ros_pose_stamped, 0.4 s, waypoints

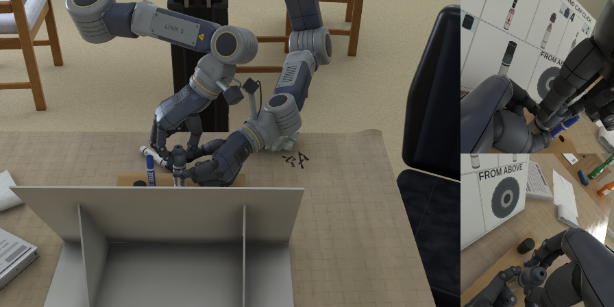R 543 -7 994, 0 0 -100, 25 -97 0, 20, tips 15 29 124, 23 64 125, 6 64 125, -10 43 56, -22 42 50. L 544 -6 961, -1 -95 -31, -100 1 1, 10, tips 15 -28 124, 16 -63 126, 6 -44 66, -10 -42 59, -22 -41 53. Base. Camera 1465 98 1691, -80 -1 -60, 0 100 -1
right_pose: {position: {x: 0.5428, y: -0.0073, z: 0.9944}, orientation: {x: 0.992, y: 0.126, z: -0.001, w: 0.001}}
right_gripper: {position: 0.0198}
right_thumb: {thumb_x: 0.0146, thumb_y: 0.0293, thumb_z: 0.1241}
right_index: {index_x: 0.0232, index_y: 0.0643, index_z: 0.1251}
right_middle: {middle_x: 0.0061, middle_y: 0.0639, middle_z: 0.1247}
right_ring: {ring_x: -0.0100, ring_y: 0.0426, ring_z: 0.0557}
right_little: {little_x: -0.0219, little_y: 0.0417, little_z: 0.0504}
left_pose: {position: {x: 0.5443, y: -0.0059, z: 0.9615}, orientation: {x: 0.570, y: -0.574, z: 0.410, w: 0.421}}
left_gripper: {position: 0.0101}
left_thumb: {thumb_x: 0.0151, thumb_y: -0.0280, thumb_z: 0.1244}
left_index: {index_x: 0.0157, index_y: -0.0625, index_z: 0.1257}
left_middle: {middle_x: 0.0064, middle_y: -0.0436, middle_z: 0.0662}
left_ring: {ring_x: -0.0097, ring_y: -0.0415, ring_z: 0.0592}
left_little: {little_x: -0.0215, little_y: -0.0408, little_z: 0.0533}
base: {forward: 0.0000, left: 0.0000, turn_left: 0.000}

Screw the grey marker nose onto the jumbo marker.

right_pose: {position: {x: 0.5435, y: -0.0093, z: 0.9948}, orientation: {x: 0.992, y: 0.128, z: -0.001, w: 0.000}}
right_gripper: {position: 0.0051}
right_thumb: {thumb_x: 0.0156, thumb_y: 0.0393, thumb_z: 0.1211}
right_index: {index_x: 0.0232, index_y: 0.0602, index_z: 0.1241}
right_middle: {middle_x: 0.0061, middle_y: 0.0599, middle_z: 0.1237}
right_ring: {ring_x: -0.0106, ring_y: 0.0421, ring_z: 0.0562}
right_little: {little_x: -0.0215, little_y: 0.0417, little_z: 0.0504}
left_pose: {position: {x: 0.5443, y: -0.0052, z: 0.9618}, orientation: {x: 0.571, y: -0.574, z: 0.411, w: 0.420}}
left_gripper: {position: 0.0000}
left_thumb: {thumb_x: 0.0162, thumb_y: -0.0404, thumb_z: 0.1212}
left_index: {index_x: 0.0173, index_y: -0.0498, index_z: 0.1226}
left_middle: {middle_x: 0.0064, middle_y: -0.0444, middle_z: 0.0661}
left_ring: {ring_x: -0.0096, ring_y: -0.0423, ring_z: 0.0587}
left_little: {little_x: -0.0212, little_y: -0.0403, little_z: 0.0531}
base: {forward: 0.0000, left: 0.0001, turn_left: 0.000}
